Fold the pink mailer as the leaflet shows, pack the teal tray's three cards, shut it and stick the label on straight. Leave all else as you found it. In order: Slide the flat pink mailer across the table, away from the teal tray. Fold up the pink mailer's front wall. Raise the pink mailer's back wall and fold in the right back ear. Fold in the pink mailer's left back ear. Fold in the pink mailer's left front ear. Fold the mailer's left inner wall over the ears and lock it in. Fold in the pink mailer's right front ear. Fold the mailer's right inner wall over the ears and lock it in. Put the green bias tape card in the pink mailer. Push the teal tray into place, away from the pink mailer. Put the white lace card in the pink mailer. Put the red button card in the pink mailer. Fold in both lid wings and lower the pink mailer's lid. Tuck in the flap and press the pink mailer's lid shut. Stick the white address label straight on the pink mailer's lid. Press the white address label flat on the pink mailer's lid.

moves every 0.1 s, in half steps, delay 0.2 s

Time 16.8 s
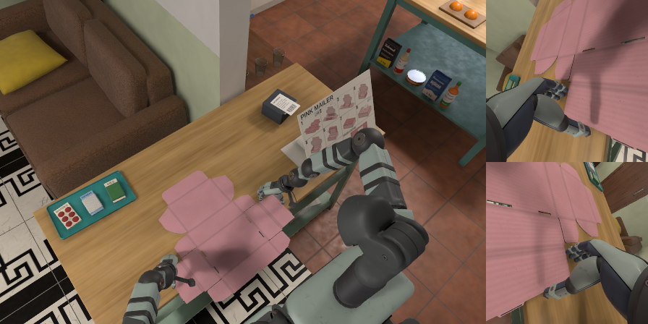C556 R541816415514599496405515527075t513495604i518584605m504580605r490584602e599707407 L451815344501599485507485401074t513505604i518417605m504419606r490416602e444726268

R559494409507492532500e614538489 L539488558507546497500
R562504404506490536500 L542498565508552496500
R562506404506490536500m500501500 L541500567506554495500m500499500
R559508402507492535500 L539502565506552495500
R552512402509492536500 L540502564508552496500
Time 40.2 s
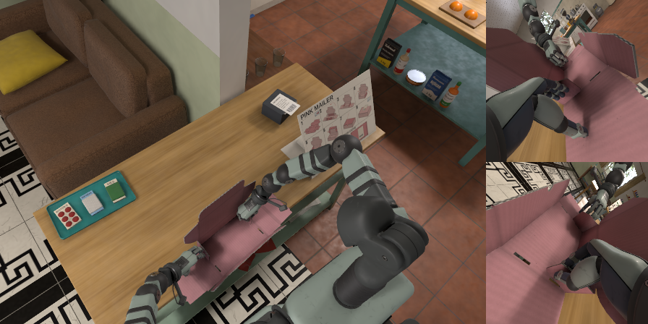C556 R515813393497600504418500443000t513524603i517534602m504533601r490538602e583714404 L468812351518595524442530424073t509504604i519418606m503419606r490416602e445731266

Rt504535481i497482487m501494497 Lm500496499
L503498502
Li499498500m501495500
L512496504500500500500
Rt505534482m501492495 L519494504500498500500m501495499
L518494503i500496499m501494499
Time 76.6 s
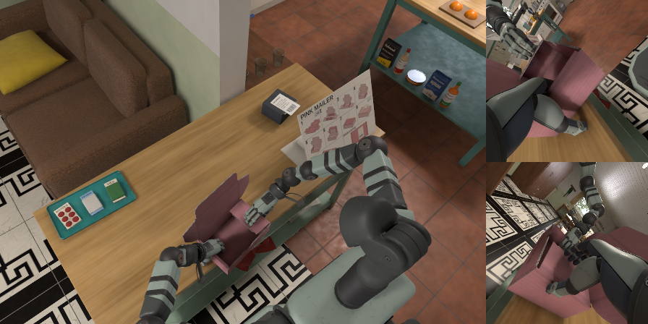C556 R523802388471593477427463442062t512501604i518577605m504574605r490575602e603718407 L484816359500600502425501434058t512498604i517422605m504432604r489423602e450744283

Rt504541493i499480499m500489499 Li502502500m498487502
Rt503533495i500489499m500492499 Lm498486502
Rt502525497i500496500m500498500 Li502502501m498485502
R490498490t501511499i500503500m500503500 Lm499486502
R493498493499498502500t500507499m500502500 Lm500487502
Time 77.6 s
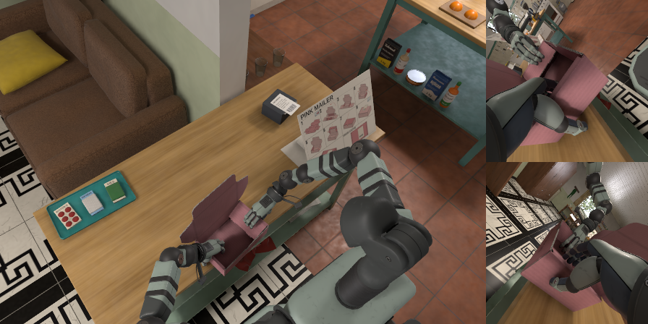C556 R523808388474594477429465438042t513513605i517566606m504567604r490571602e598721407 L484816359500600502425502434066t512498604i519423606m502416605r489423602e450744283

R503514510516496485500t500501500i500499500m500501501r500498500 Lm501505502
R505512506515500486500t501508499i500495499m500498500r500494500 Li497503500m502506502
R504510505511500488500i500494499m500498500r500491500 Lm502507502
R504508505510500490500r500491500 Lm501509502
R504506505509500491500t500504499i500495499m500498500r500493500 Lm502510502
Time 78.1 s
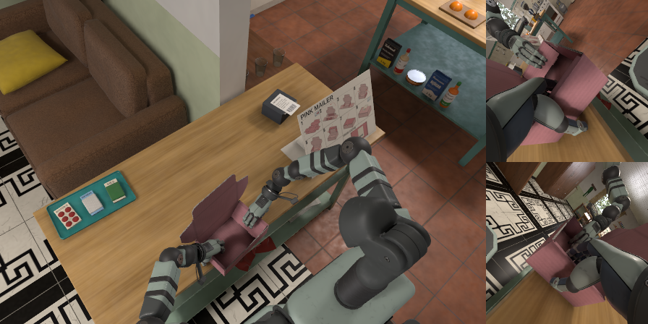C556 R523811390485598485432479430041t513514604i518567606m504568605r490570602e591717406 L484816359500600503425502434065t512498604i518424605m503416605r489423602e450744283

R503506502509500491500t500503500i500495500m500497500r500497500 Lm502511502
R502506501509500491500i500495500 Lt500495500i500503500m501503501
R502504501507500493500t500504500i500495500m500497500r500498499 Lt501489500i500506500m501504500r500503500
R503504502507500493500t500505499i500494499m500497500 Lt500492500i500504500m500503500
R503506502t500506499i500493499m500496500 Lt500493500i500506500m500505500r500505500
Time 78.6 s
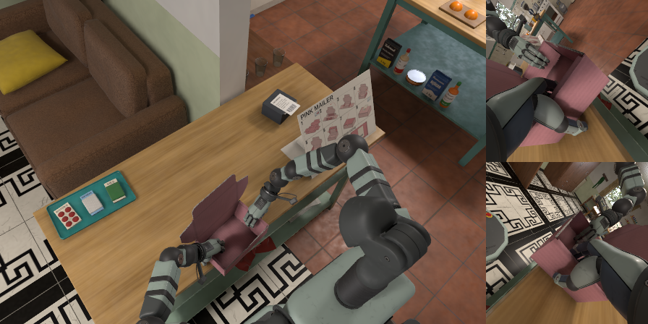C556 R524812391493600493431490428029t514522604i518563605m504564605r490562602e587714405 L484816360500600503425502434064t513497604i517425605m503417605r489423602e450744283

R500508503502500497500t500506499i500492499m500496500r500499500 Lt500495500i500508501m501506501r500505500
R502510504t500506499i500492499m500496500
R504512505502502497500t500507498i499491498m500496499 Lt500499500r500503500
R505512506501502498500t500508497i499490498m500496499r500499500 Lt500501500i501507500
R507514507t500509497 Lt500503500
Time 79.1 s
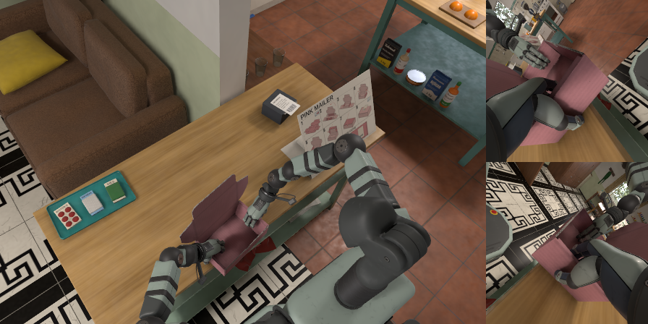C556 R524813392497600496431495428021t514527603i518560605m504561605r490561602e585713405 L484816359501600502425502434053t513487604i517424605m503418605r489429602e450744283

R509514509499500502500t501510497i500489498m500495499r500498500
R509516511 Lt500502500i500506500
R509518511500502500500t501511496i500487497 Lt500502500m500504501
R509518511498502499500t501512496m500494499
R511518513498502499500t501513496r500497500
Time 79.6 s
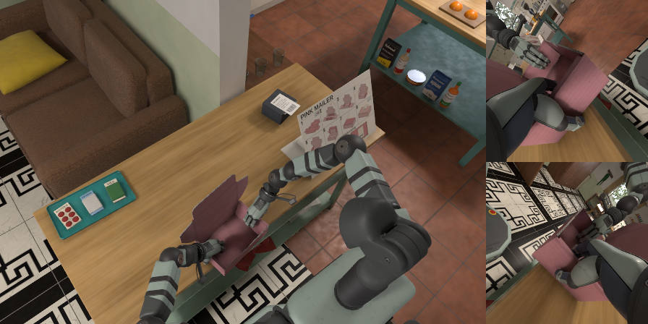C556 R524813392495600495431493428020t514529603i518560605m504561605r490561602e586713405 L484816359500600503425502434055t513489604i517424605m503418604r489431602e450744283

Rt501513495i499486497m500493499 Lt500501500
R510520510501502498500t501514495i499485497 Li501506501
R510520510500502500500
Rt501515494i499483496m500492498r500496499
R510520510500502497500t501516493
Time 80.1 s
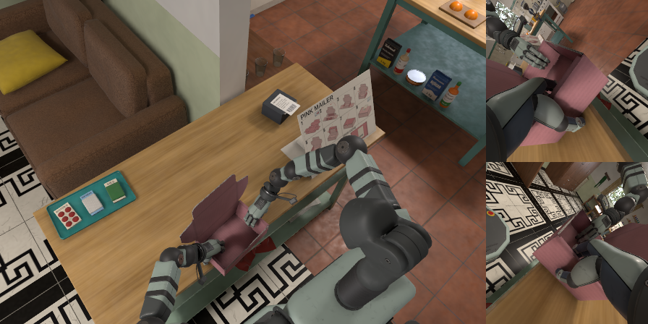C556 R524813392493600494431491428018t514530602i518561605m504561605r490561602e587715405 L484816359500600503425502434057t513491604i517424605m503418604r489431602e450744283

R510520510500502497500 Lt500506501i501500501r500492500
Rt501517492i499481495m500491498
R510520510498502499500t502518492 Lt500505500
R511518513497502500500t502519491i499480494m500490497 Lt500500499i501502500
R511516513496504502500 Lt501487499i501509500m500509500
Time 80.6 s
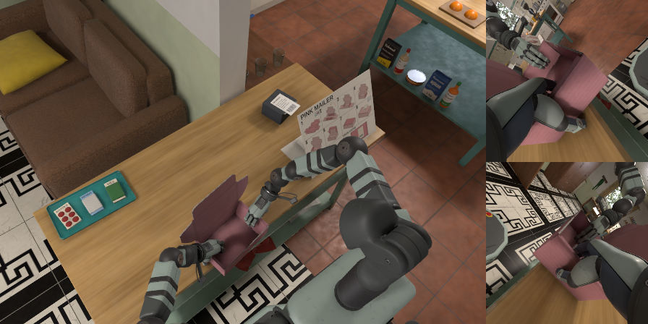C556 R524813392491599492432488428018t514531602i518561605m504561605r490561602e588716405 L484816359500600502425502434061t513494605i517423605m503417605r489427602e450744283

R512516511497504500500t502520490i499479494m500489497r500495499 Lt501485499i500510500m500510500
R510514510500502500500t502521489i499478493 Lt500504500i501501500m500507501
R510514510501502498500 Lt499511500m500506501
Rt503522488i499477492m500488496 Lt499515500
Li501500501m501507502
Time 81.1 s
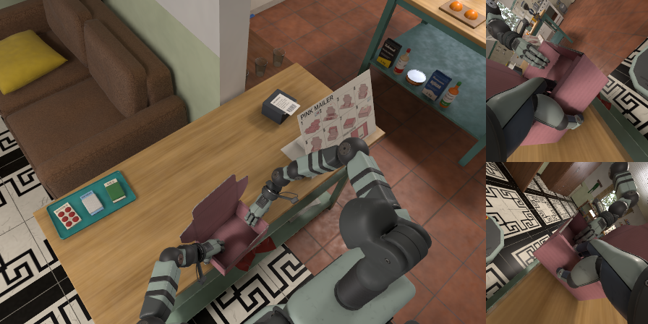C556 R524813392488599488432483428017t514532601i518561605m504562605r489562602e589717406 L484816359501600502425502434052t513486604i517424605m503420604r489423602e450744283

Rt503524487i499475492m500487496 Lt500502500
Lt500498500m501509502
R507512510t503525486r501494499
R507510510t504526485i499474491m501486496 Li501500500m500510501
R507508510 Lm500511501
Rt504527484i500473490r500493498
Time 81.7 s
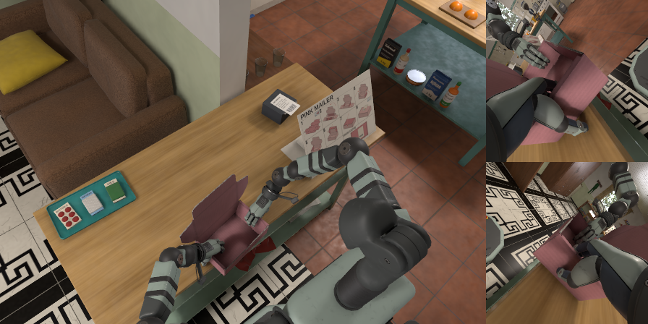C556 R525813392488599488432483428017t514533601i518561605m503562605r489562602e589717406 L484816359500600503425502434064t512498605i517424606m503420605r489423602e450744283

Lm500512501
Li502500500
Lm500512501
Li502499500m500513501
Ri495478492r500495499
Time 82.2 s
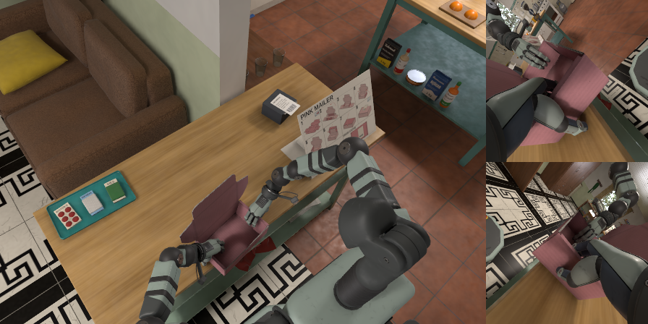C556 R524813393488599488432484429014t515534601i522559605m505560605r490560602e589717406 L484816359501600503425502434063t512498604i517424605m503421605r489423602e450744283

R506504502t502526484i495478492m499489497 Lm500513501
R504500501 Li500498500
R503498502i497477491m500489496r500496500 Lm500513501
Rt504525484i497476490m501488496
Lt501500500
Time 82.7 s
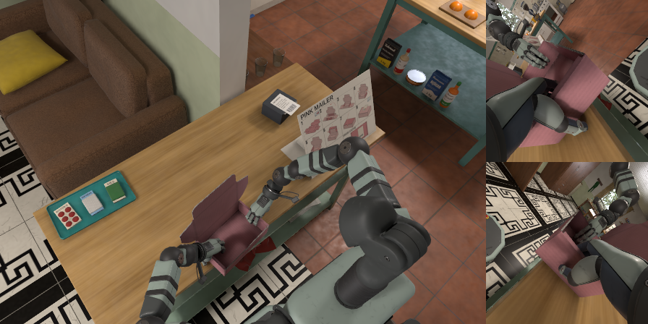C556 R525814393489599489431484429003t514539600i519554604m503555604r489556601e590717406 L484816360500600503425502434062t512498604i519424605m503422605r489423602e450744283

Rt504526483i497475489m500488495r501495499 Li499498500m500514501
Li499499500
Li499500500
R502504504493500507500t504522487i499479491m501490496 Li500501500
R503510507483502517500t503519489i499481492 Lm501514500
R506512509479502522500t503517491i500482494m501492497 Lt500499500i500501500
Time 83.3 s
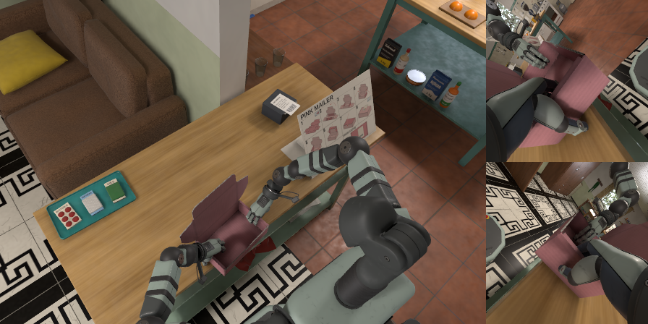C556 R525814393489599488432484429003t513538600i518553605m503554605r490555602e590717406 L484816360500600503425502434063t513498604i518422605m503422605r489423602e450744283

R507512507482500519500t503516492i500483494r500497499 Lm501515500
R507514507484500515500t502515493i500484495m501493498
R509516509483502517500
R509522509485502514500i499485495
R510532507489500509500t501517492i499485495 Lm501509501
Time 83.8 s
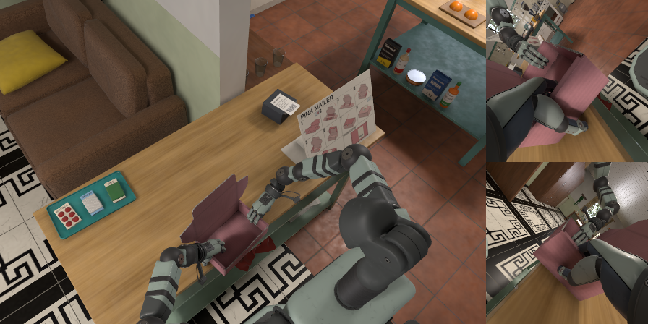C556 R525814393476594475435465432004t514536601i518552605m503552604r490554601e594726405 L484816359500600503425502434061t513498604i518423605m503426605r489423602e450744283

R510534507t501517493 Li500502500m501506502
Li500503500m501502502
Ri499485496 Lm501499502
Li501504500m500496502
Lm500494503
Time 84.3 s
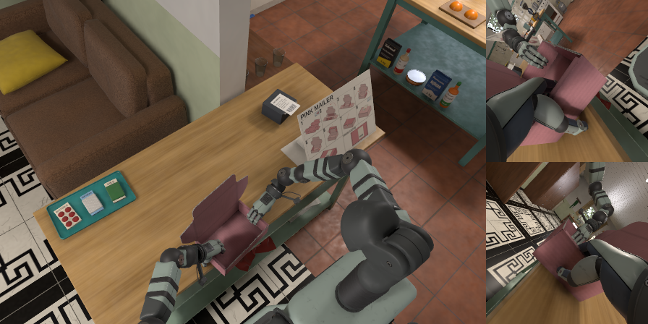C556 R525815393471592472437460434006t514534601i518554604m504551604r490553601e595730405 L484816359500600502425501434057t513497604i517422605m504434604r489423602e450744283

R508524506493500503500t503527485i499478492m500492496r500497499 L496502495i500504501m500493503
R505516504498502499500t504530481i499475490m500491495r500496499 L498468496i500504501m500491503
R503506500501502496500t504531481 L500438500t500501500i500501501m500491502
R499496494502502497500 L502422501i500499500m499492501e487466498
R496486492506502495500 L500416500i500498500m499497499e488466499
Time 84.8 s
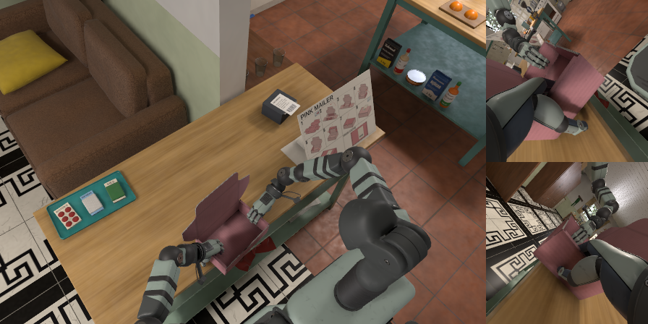C556 R525815394474593474435463434003t514536601i517551604m504552604r490553601e595728405 L483812358499600500425499434058t513497604i518426606m504427607r489423602e449742283

R495478489507500493500e498474503 L501414496t500501500i500497499m500499498r500499500e489464502
R481478506506500495500 L485430469500492500500t500505500i500494500m500497498r500495500e486468468
R460488538i501476489r500498500 L456454431503478500500t500506500i500493500m500495499r500494500e486472411
R444496561500502500500 L436474404504468498500e491468373
R440498565 L432480396504466498500e503462366
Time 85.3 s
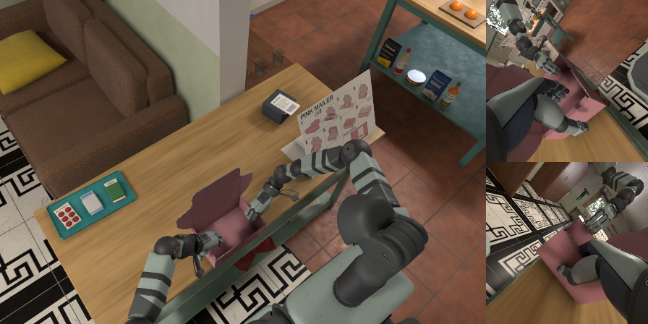C556 R522811395480596480432471432003t515536601i516552605m504551604r490551601e594721406 L481792354498600499428498431068t513501604i518420605m503421605r489420602e446733279

R444500563 L435478399504466498500e516456373
R448500561502502501500 L437478400503466500500
R463502545503502500500 L437478403503468500500
R484506523504502498500 L436478401504468498500
R497508508507502497500 L435478399504466498500
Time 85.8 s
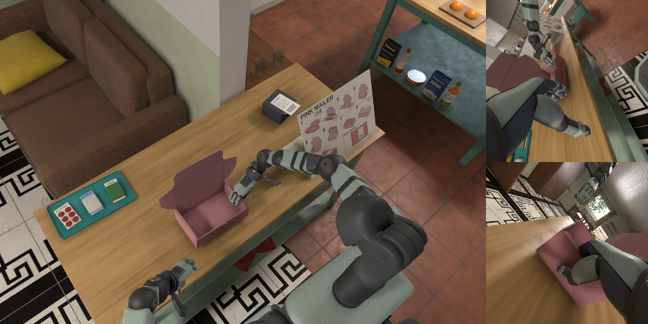C556 R507811412480596480431471433003t515536601i516552605m504551604r490550601e578733400 L463786328499600503453502412074t513504604i518417605m503417605r489417602e448722244

R502510501508500496500 L436476397503466500500
R503508500506500495500 L437476400503466500500e560442437
L434476400504464498500
L434478400504466498500
L434478400503466500500
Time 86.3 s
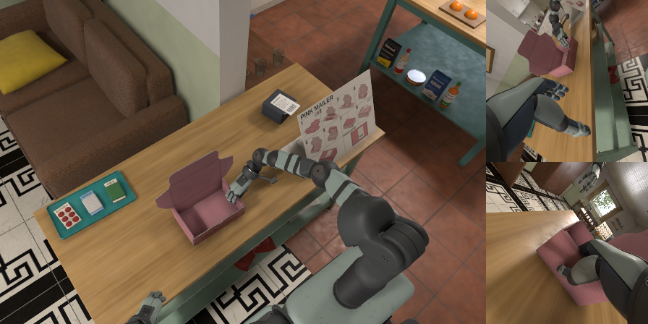C556 R505814414484597484430478432003t515536602i516552605m504551604r490550601e572736397 L445780301500600506482506402074t513504604i518417605m503417605r489417602e463705219

Rt502529480i501476488m500492497r500498500 L450482422503474500500
L477490461
L496498492500496500500
hold
Rr501497499
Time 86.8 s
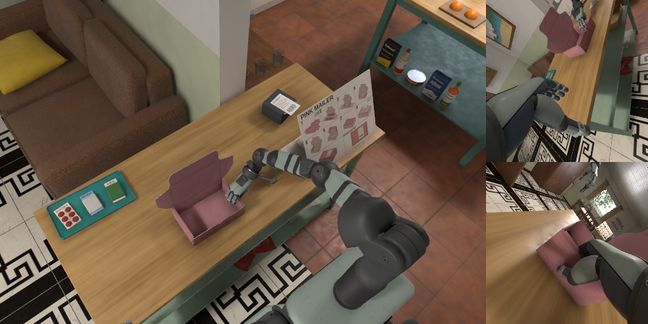C556 R505814414484597484430478432003t515536601i516552605m504551604r489550602e572736397 L432776283500600509504509400074t513504604i518417606m503417605r489417602e475698211

hold
Rt500523487i500481492m500494497r500498499 L504498498
Rt500508496i500493498m500498499r500499500
Rt501500500i501500500m500501500r500501500
Rt501500500i503501500
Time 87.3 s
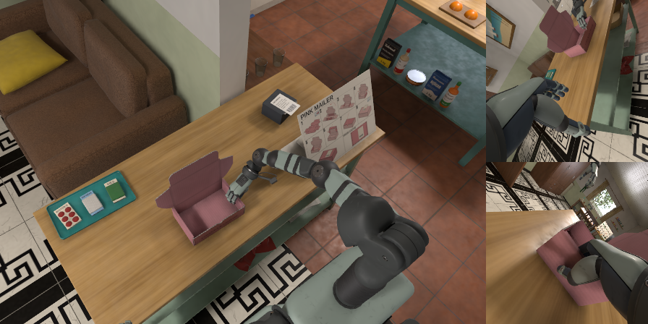C556 R505814414484597484430478432003t514536602i513552605m503551604r490550601e572736397 L432776283499600509504509400074t513504604i518417606m503417605r489417602e475698211

Rt500500499i501501500m500501500r500502500
Rt500500499m500501500r500502500
Rt500498500i500502500m500503500r499504500
Rt499490501i501507500m500507500r500507500
Rt498484503i501510500m500508501r500509501
Ri502507500
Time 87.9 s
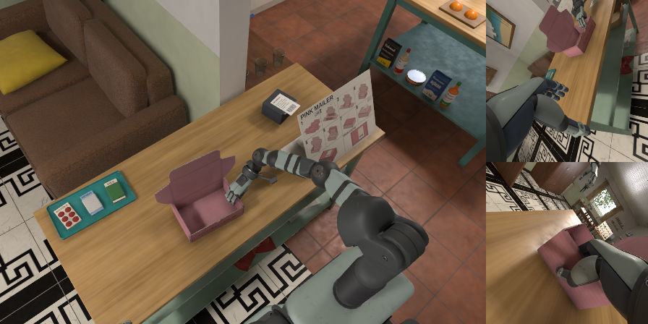C556 R505814414484597484430478432010t515533602i516555605m504554604r489553601e572736397 L432776283499600509504509400074t513504604i518417606m503417605r489417602e475698211

Rt499492501i501502500
Rt499497500i501498500
hold
hold
R502496497
hold
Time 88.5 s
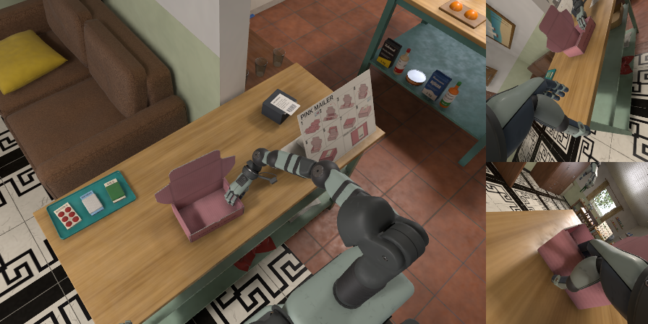C556 R505814414484597484430478432031t513518604i518561605m504561605r490561602e572736397 L432776283499600509504509400074t513504604i518417606m503417605r489417602e475698211

R503492500t500498500i500502500m500502500r500502500
R504468498501508498500t500494500i500506500m500506500r500506500
R504442495502516497500t500491500i500509500m500509500r500509500
R505430494504518498500t500491500i500509500m500509500r500509500
R507430493504518498500t500499500i500499500m500500499r500500499
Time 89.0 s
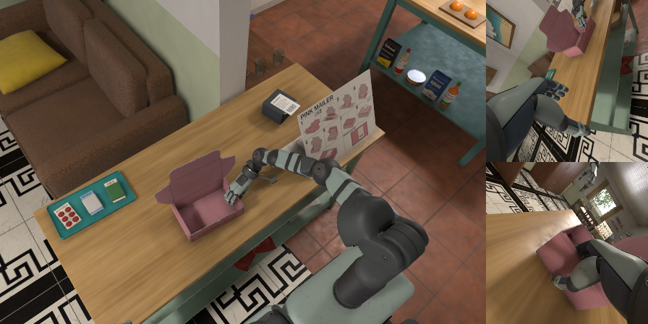C556 R505812414484598485428478434035t512516604i518563605m503563605r490563602e574732399 L432776283500600509504509400074t513504604i518417606m503417605r489417602e475698211

R521436491501524498500t500499500i500501500m500501500r500501500
R538442488499530502500t500497500i500503500m500503500r500503500
R566452484497536508500t500492500i500508500m500508500r500508500e614456516
R588458480496540512500i500507500e637472508
R599458476495544514500e648480494
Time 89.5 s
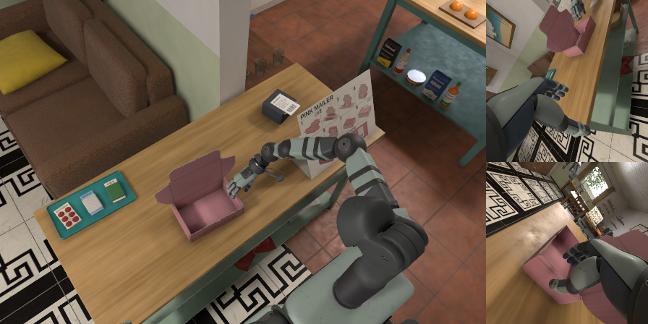C556 R509795412483598491416481450048t512509604i518570605m503570605r490570602e589711406 L432776283500600509504509400074t513504604i518417606m503417605r489417602e475698211

R598460474495544514500e644490478
R595460475495544514500e640502463
R588464477495540511500e634512451
R555478483497526508500e580514464
hold
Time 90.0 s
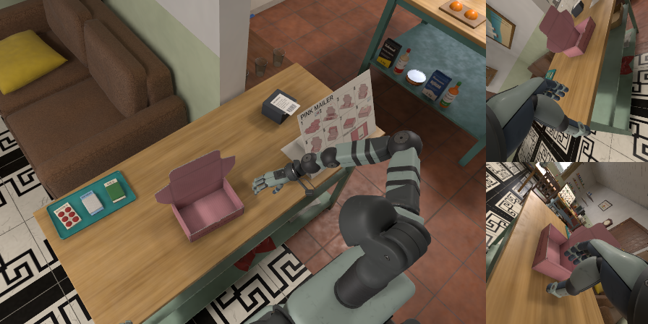C556 R533784407469595497406469487061t512502604i518576605m503576605r490576602e628706402 L432776283499600509504509400074t513504604i518417606m503417605r489417602e475698211

R503500500
hold
hold
R502498497
hold
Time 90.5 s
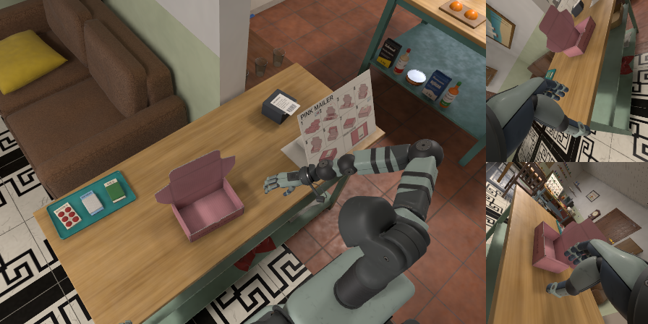C556 R539781405466594500406466498061t512502604i518576605m503576605r490576602e638708398 L432776283500600508504508400074t513504604i518417606m503417605r489417602e475698211

B500501498
B499506491
B498513482
B496520472
R499496494500500500500 B495526462
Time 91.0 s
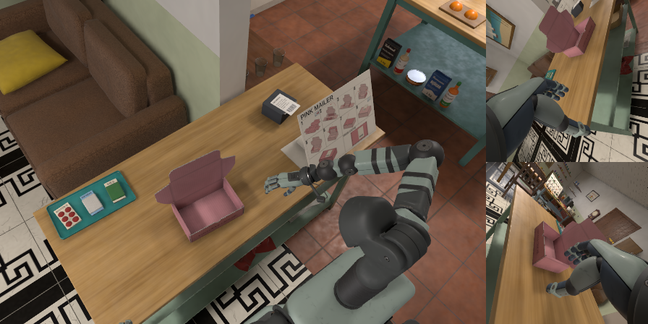C556 R540781405466594500406466499061t512502604i518576605m503576605r490576602e639708396 L432776284499600508503508400074t513504604i518417606m503417605r489417602e474698211

R499496494 B494532453
B494538445
R498500499 B494543438
B494546432
B493550427
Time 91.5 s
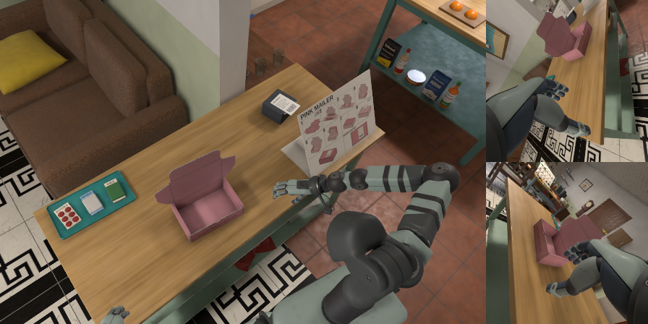C556 R547781397466594505407466513061t512502604i518576605m503576605r490576602e644708374 L423776294501600509488509401074t513504604i518417606m503417605r489417602e453698216

B492553423
B492555420
B493556418
B493557418
B493557418
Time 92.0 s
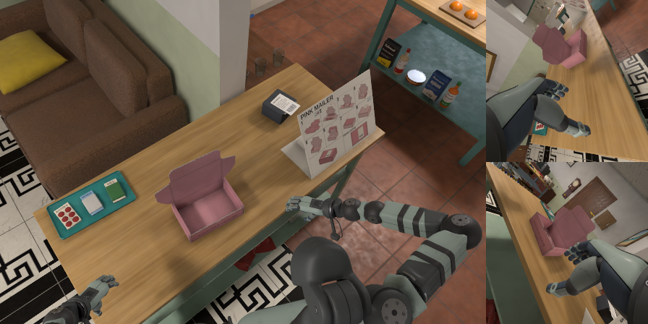C556 R557781382469594514414466538061t512502604i518576605m503576605r490576602e644708334 L409776316503600508462509408074t513504604i518417606m503417605r489417602e417698233

B493555420
B493553422
B493550426
B493546433
B493542439
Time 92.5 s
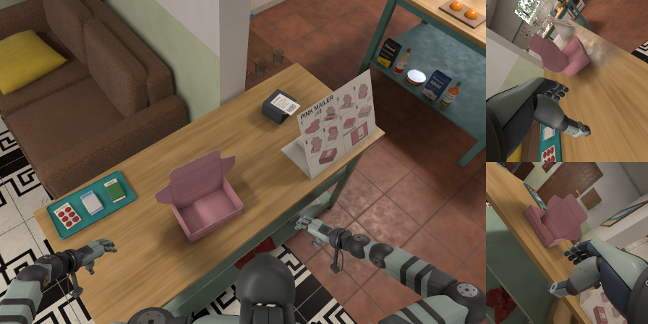C556 R562781363474594523429466562061t512502604i518576605m503576605r490576602e631708291 L401776344505600507436509423074t513504604i518417606m503417605r489417602e384698262

B494536446
B495531453
B496525463
B497519473
B498513482
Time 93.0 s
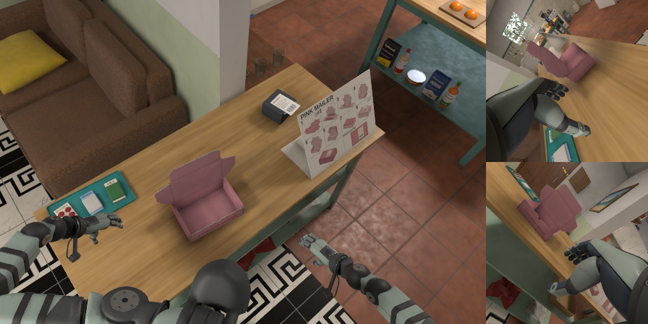C556 R562781348480594528444466576061t512502604i518576605m503576605r490576602e614708263 L401776365507600505421509439074t513504604i518417606m503417605r489417602e367698289

B499506491
hold
hold
hold
hold
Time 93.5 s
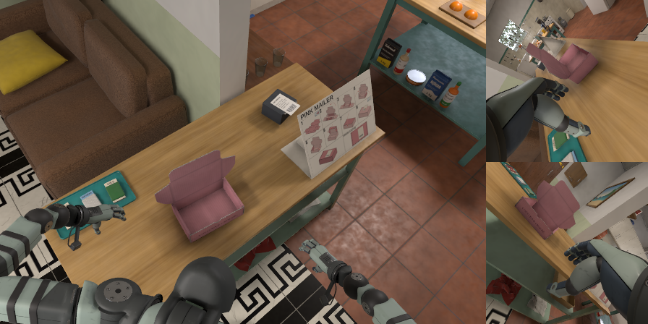C556 R562781345482594529449466579061t512502604i518576605m503576605r490576602e608708257 L402776371507600505418509444074t513504604i518417606m503417605r489417602e364698296

hold
E505500
E525499
E556497
E591495
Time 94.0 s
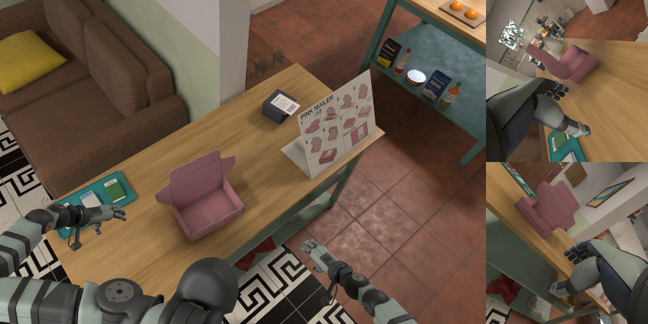C556 R562781345482594529449466579061t512502604i518576605m503576605r490576602e609708257 L402776371507600505418509444074t513504604i518417606m503417605r489417602e364698296

E618493
E633492
E632492
E615493
E584495
